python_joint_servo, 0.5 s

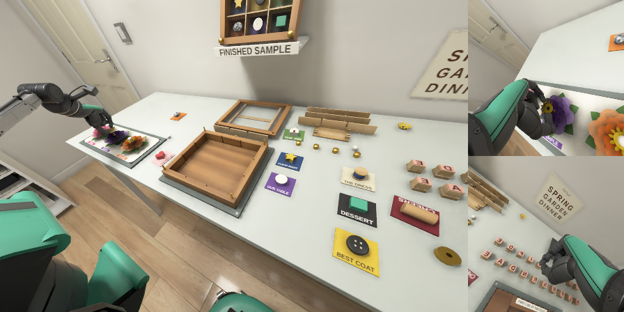R joints 121 72 -83 112 -102 80 -139, 558 -287 969, 0 0 -100, 100 -1 0, 0, tips 13 41 121, 20 49 125, 6 44 67, -10 41 60, -22 40 54. L joints 104 106 -81 72 81 -60 15, 381 777 876, 2 -2 -100, -68 -73 0, 14, tips 17 -25 107, 18 -65 108, 6 -44 68, -10 -41 61, -22 -40 55. Torso joints 127. Base. Head 31 30. Camera 202 47 1162, 57 45 -69, 50 -86 -15
right.servo_j([2.111, 1.257, -1.446, 1.963, -1.786, 1.393, -2.418])
right.gripper.move(0.000)
right.move_thumb(0.013, 0.041, 0.121)
right.move_index(0.020, 0.049, 0.125)
right.move_middle(0.006, 0.044, 0.067)
right.move_ring(-0.010, 0.041, 0.060)
right.move_little(-0.022, 0.040, 0.054)
left.servo_j([1.808, 1.850, -1.409, 1.263, 1.416, -1.048, 0.270])
left.gripper.move(0.014)
left.move_thumb(0.017, -0.025, 0.107)
left.move_index(0.018, -0.065, 0.108)
left.move_middle(0.006, -0.044, 0.068)
left.move_ring(-0.010, -0.041, 0.061)
left.move_little(-0.022, -0.040, 0.055)
torso.move(0.127)
base.move(0.000, 0.000, 0.000)
head.move(0.544, 0.519)

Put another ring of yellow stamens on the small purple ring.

right.move_thumb(0.013, 0.038, 0.122)
right.move_index(0.019, 0.052, 0.125)
right.move_middle(0.006, 0.044, 0.063)
right.move_ring(-0.010, 0.043, 0.056)
right.move_little(-0.021, 0.042, 0.051)
left.servo_j([1.801, 1.871, -1.436, 1.291, 1.441, -1.024, 0.278])
left.gripper.move(0.012)
left.move_thumb(0.017, -0.026, 0.106)
left.move_index(0.018, -0.063, 0.107)
left.move_middle(0.006, -0.044, 0.069)
left.move_ring(-0.010, -0.041, 0.062)
left.move_little(-0.021, -0.040, 0.055)
